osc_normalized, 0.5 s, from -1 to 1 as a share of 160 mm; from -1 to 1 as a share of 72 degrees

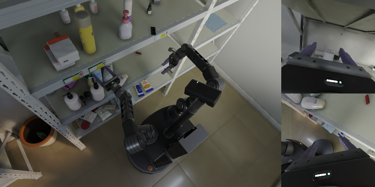R 397 -240 1190, 21 41 -89, 71 -69 -15, 88. L 561 238 1310, 99 13 4, 13 -99 0, 92. Camera -88 498 2312, 32 -35 -88, -59 -80 10

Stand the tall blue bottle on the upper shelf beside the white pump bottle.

[0.004, -0.002, -0.002, 0.000, 0.000, 0.000, -0.59, 0.207, -0.247, -0.604, -0.004, 0.018, 0.128, -0.67]
